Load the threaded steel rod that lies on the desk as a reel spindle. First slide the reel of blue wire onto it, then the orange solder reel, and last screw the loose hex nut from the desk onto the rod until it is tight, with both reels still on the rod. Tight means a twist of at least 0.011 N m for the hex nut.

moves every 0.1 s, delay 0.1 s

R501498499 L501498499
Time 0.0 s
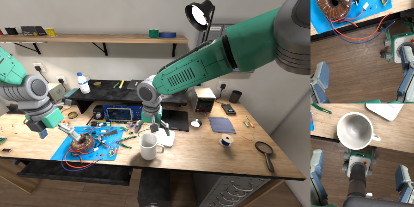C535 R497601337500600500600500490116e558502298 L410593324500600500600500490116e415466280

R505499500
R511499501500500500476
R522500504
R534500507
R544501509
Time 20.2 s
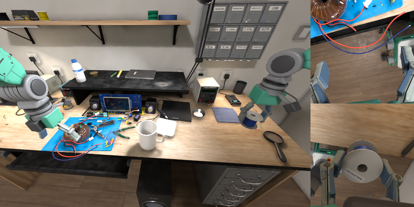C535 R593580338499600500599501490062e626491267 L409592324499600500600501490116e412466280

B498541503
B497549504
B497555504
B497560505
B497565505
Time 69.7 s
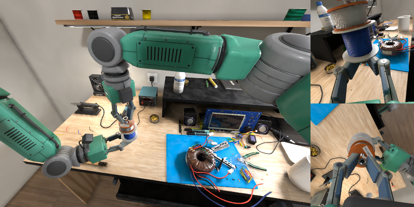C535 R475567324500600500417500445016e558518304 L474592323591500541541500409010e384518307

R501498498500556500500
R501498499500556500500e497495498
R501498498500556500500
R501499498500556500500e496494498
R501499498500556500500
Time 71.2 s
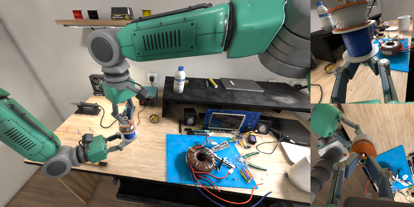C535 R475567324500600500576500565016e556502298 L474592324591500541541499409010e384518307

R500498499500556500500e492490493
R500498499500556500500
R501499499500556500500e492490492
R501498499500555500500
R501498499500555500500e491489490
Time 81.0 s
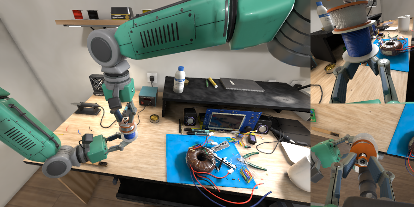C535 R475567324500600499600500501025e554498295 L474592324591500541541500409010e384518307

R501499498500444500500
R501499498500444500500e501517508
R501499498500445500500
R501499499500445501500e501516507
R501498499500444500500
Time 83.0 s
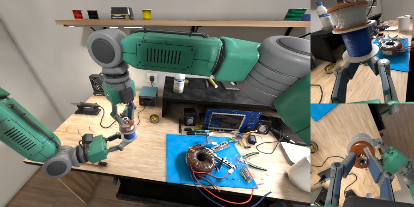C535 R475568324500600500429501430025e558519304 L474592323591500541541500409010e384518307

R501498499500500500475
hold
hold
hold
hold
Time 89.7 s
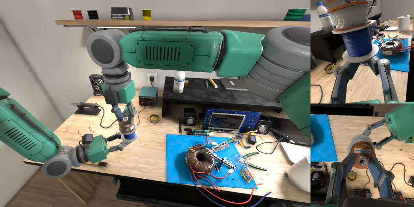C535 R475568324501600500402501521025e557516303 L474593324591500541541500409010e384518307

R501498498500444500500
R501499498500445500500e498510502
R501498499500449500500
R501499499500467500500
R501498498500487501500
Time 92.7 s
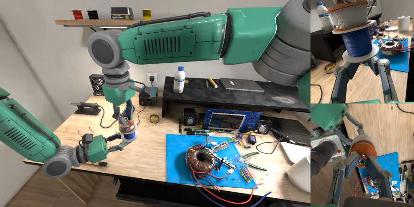C535 R475568324501600500561500579016e556506299 L474593324591500541541499409010e384518307

R501499499500555500500
R501498499500555501500e494490494
R501498499500556501500
R501498498500556500500e492489493
R501498499500556500500
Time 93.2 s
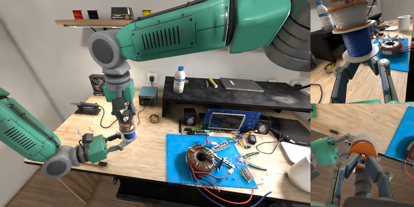C535 R475568324499600499600500490016e555499296 L474592324591500541541499409010e384518307

R501499499500555500500e491489491
R501499499500555500500
R501498498500556500500e489489490
R501498498501552500500
R501499499500534500500
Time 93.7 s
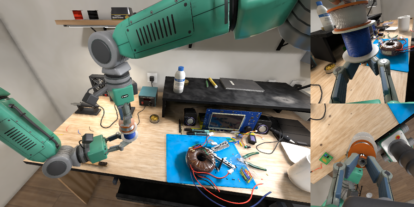C535 R475568324499600500545500411016e551491290 L474592324591500541541499409010e385518307

hold
hold
hold
R502498498500500500510
R501498498500500500509
hold
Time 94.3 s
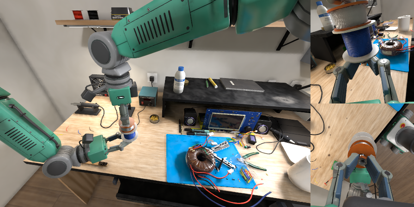C535 R475568324499600500526500404016e549489288 L474593324591500541541499409010e385518308

R501499499
hold
hold
R501498498500488500500e501508506
R501498498500467500500
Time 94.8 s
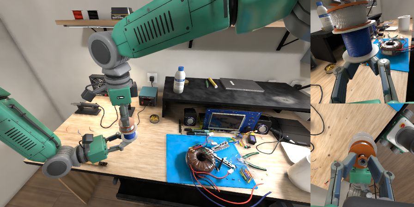C535 R475568324499600500527500404025e549489288 L474593324591500541541500409010e385518308

R501498499500451500500e507517513
R502499499500445500500
R502499499500444500500e506519513
R501499498500444500500
R501499499500445500500e504519511
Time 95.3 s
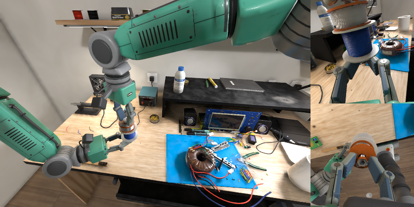C535 R475568324500600499588500453025e553496293 L474592324591500541541500409010e385518307

R501498499500445500500
R501498499500444501500e503518510
R501498498500444501500
R501499498500444500500e502516507
R501499498501444500500
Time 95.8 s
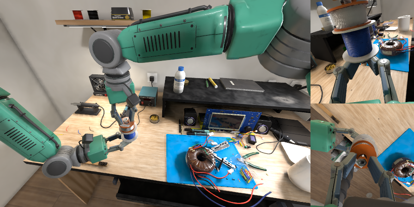C535 R475568324499600499587501549025e556503298 L474592324591500541541500409010e384518307

R501499499501445500500e498516507
R501498499500444500500
R501499499500444500500e498516506
R501499498500445500500
R501499498500445500500e499513504
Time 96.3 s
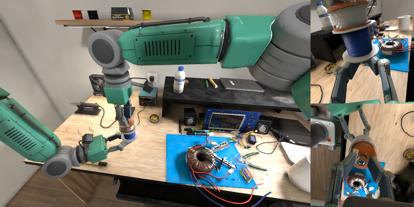C535 R475568324500600499504501600025e557510301 L474592324591500541541500409010e384518307

R501498499500444500500
R501499499500444500500e500512503
R501498498500444501500
R501498498500445500500e499512503
R501498498501445500500
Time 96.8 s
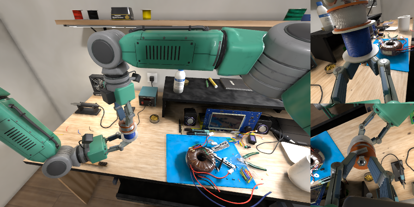C535 R475568324500600500418501557025e557515303 L474592323591500541541500409010e384518307

R501499499500444500500e497512503
R501499499500444500500
R501499499500444500500e498510502
R501499498500444500500
R501499498500456500500e498507501
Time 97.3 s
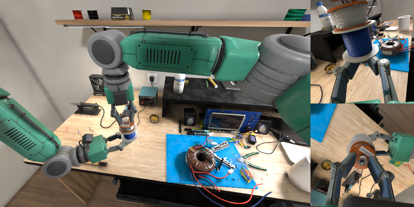C535 R475568324501600500408501462025e557519304 L474592324591500541541500409010e384518307

R501498499500478501500
R501498499500494501500
hold
R501499498500500500475
hold
hold
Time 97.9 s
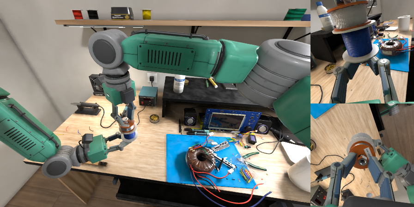C535 R475568324500600500430500428025e558521304 L474592323591500541541500409010e384518307

hold
hold
hold
R501498499500512500500
R501498499500534500500e497498499
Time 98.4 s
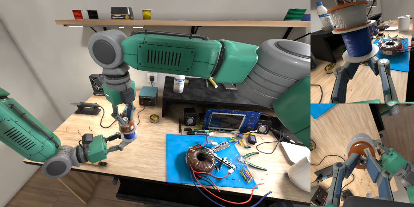C535 R475568324500600500430500429016e558521304 L474592324591500541541500409010e384518307

R501498498500550500500
R501498498500555500500e498494498
R501498498500555500500e496497499
R501498498500555500500
R501498499500556500500e497492497
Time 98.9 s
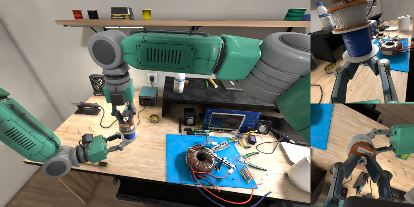C535 R475568324500600500400500502016e558518304 L474592323591500541541500409010e384518307

R501498499500556500500e496492497
R501498498500556500500e496495498
R501498498500556500500
R501498498500555500500e496493497
R501498499500555500500
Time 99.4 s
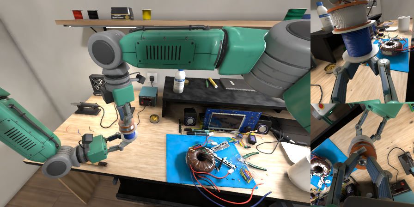C535 R475568324500600500448500585016e557513302 L474592323591500541541499409010e384518307

R501498499500556500500e495492496
R501498499500556500500
R501498498500556500500e495492496
R501498498500556500500
R501498498500555500500e495492496
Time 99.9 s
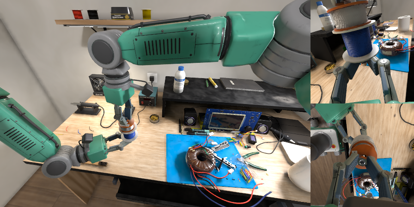C535 R475568324500600500545500590016e557507300 L474592324591500541541499409010e384518307

R501498499500555501500
R501498499500556501500
R501498499500556500500e493489493
R500498498500556500500
R500498499500555501500e493490493
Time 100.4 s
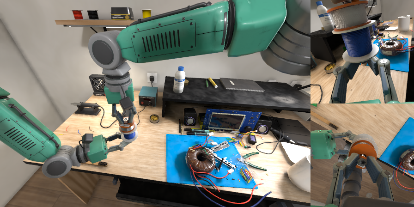C535 R475568324500600500599500510016e555500296 L474592324591500541541499409010e384518307

R501498499500556501500
R501498499500556500500e491489491
R501498498500555500500
R501498498500555500500e489489490
R501498499500544500500
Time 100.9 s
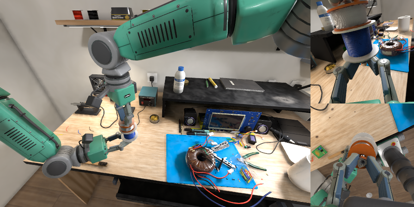C535 R475569324500600500562500421016e551493291 L474592324591500541541499409010e384518307

R501498499500523500500
hold
hold
R501498499500500500510
R501498498500500500509
hold
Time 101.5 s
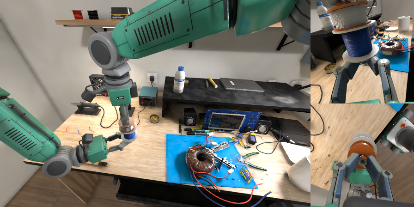C535 R475568324500600500526500403016e549490289 L474592324591500541541499409010e384518307

hold
hold
hold
R502499499500496500500
R502499499500477500500e503511508
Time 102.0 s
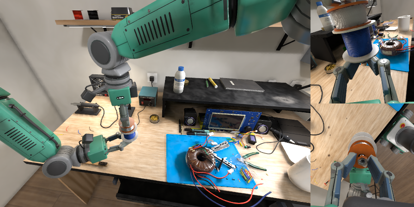C535 R475568324500600500527500404025e549490288 L474592324591500541541500409010e385518307

R501498499500457500500
R501499499500447500500e507519514
R501498499500445500500
R501499498500444500500e505518512
R501498498500444500500
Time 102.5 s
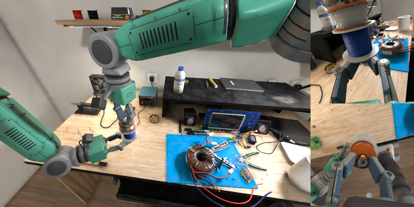C535 R475568324500600500588500453025e553496293 L474592324591500541541500409010e384518307

R502499498500444500500e504519511
R501499499500445500500
R501499499500445500500e502517508
R501498499500444500500
R501499498500444500500e501516507
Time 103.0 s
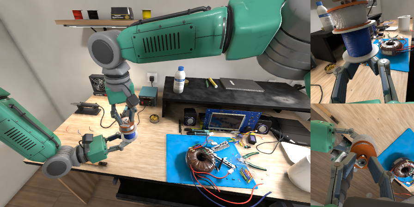C535 R475568324500600499587500549025e556503298 L474592324591500541541500409010e385518307

R501498498500444500500
R501498498500444500500e500515506
R501498499500445500500
R501499499500445500500e499515505
R501499499500444500500
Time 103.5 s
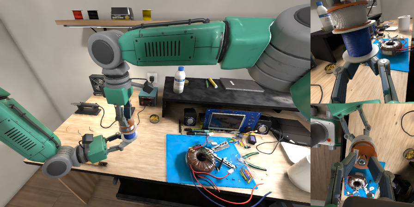C535 R475568324501600499505500600025e557510301 L474592324591500541541500409010e384518307

R501499499500444501500e499512504
R501498498500445500500e498513504
R501498498500444500500
R501499499500444500500e498509502
R501498499500444501500e499511503
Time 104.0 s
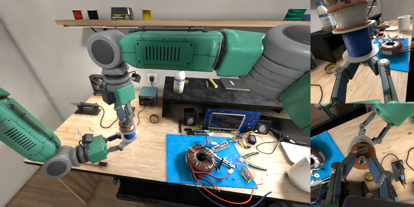C535 R475568324501600500418501557025e557515303 L474592324591500541541500409010e384518307

R501498499500445500500
R501499498500444500500e498510502
R501499498501444500500
R501499498500444501500e500509502
R501498499500448500500e497510502
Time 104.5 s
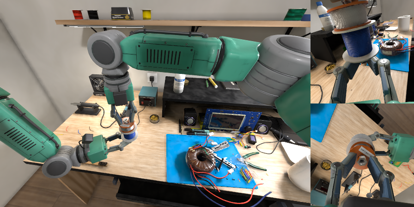C535 R475568324501600501408501461025e558519304 L474592323591500541541500409010e384518307

R501498499500467500500
hold
R501498498500498500500
R501499498500500500475
hold
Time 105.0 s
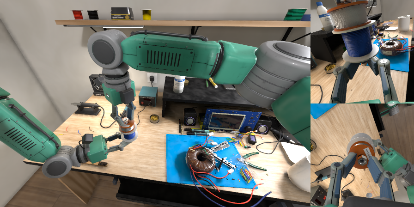C535 R475568324500600500430500429025e558521305 L474592324591500541541500409010e384518307

hold
hold
hold
hold
R502498499500504500500
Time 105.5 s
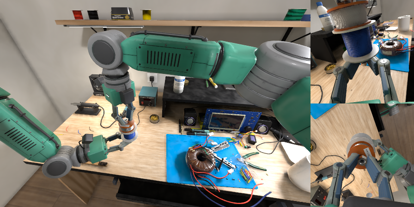C535 R475568324500600500430500429016e558521304 L474592323591500541541500409010e384518307

R502498499500522500500
R501498499501542500500e498495498
R501498498501553500500
R501498498500556500500e496497499
R501498499500556500500
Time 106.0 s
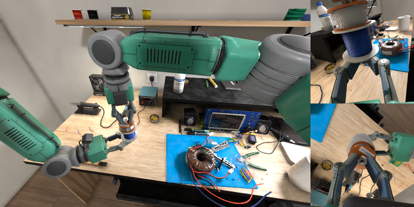C535 R475568324500600501402500481016e558519304 L474592323591500541541500409010e384518307

R501499499500556500500e496495498
R501498498500556500500
R501498498500556500500e496495498
R501498498500555500500
R501498499500556500500
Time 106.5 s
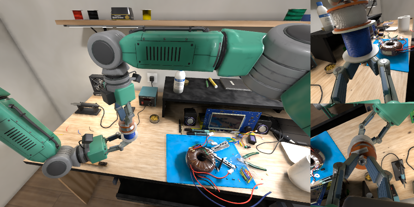C535 R475568324501600500432500573016e557515303 L474592324591500541541499409010e384518307

R501498499500556500500e496493497
R501498498500555500500
R501499498500555500500e496494497
R501498499500556500500
R501498499500556500500e495492496
